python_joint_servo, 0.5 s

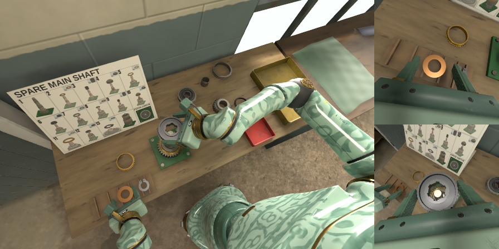R joints 91 11 -78 102 78 -91 -99, 528 93 249, 54 39 -75, 60 -80 1, 87. L joints 59 80 -85 129 32 -58 -86, 454 347 57, 66 -1 -75, 0 -100 1, 72. Torso joints 289. Base. Camera 369 205 783, 25 -28 -93, -56 -82 10
right.servo_j([1.592, 0.187, -1.365, 1.788, 1.357, -1.595, -1.731])
right.gripper.move(0.087)
left.servo_j([1.024, 1.399, -1.490, 2.246, 0.551, -1.007, -1.499])
left.gripper.move(0.072)
torso.move(0.289)
base.move(0.000, 0.000, 0.000)

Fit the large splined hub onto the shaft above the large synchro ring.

right.servo_j([1.566, 0.185, -1.375, 1.792, 1.319, -1.570, -1.742])
right.gripper.move(0.077)
left.servo_j([1.023, 1.399, -1.490, 2.246, 0.549, -1.006, -1.498])
